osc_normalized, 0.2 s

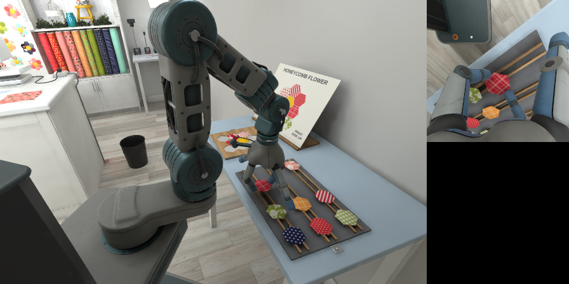R 323 -291 44, 0 0 -100, 71 -71 0, 48, tips 0 -33 157, 122 0 140, 0 34 157, -122 0 140. Base. Camera -216 -325 526, 80 29 -52, 31 -95 -4

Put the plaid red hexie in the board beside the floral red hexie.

[0.172, 0.085, 0.040, 0.001, -0.002, -0.010, 0.44, 0.000, 0.000, 0.000, 0.000, 0.000, 0.000, 0.000, 0.000, 0.000, 0.000, 0.000, 0.000, 0.000, 0.000, 0.000]
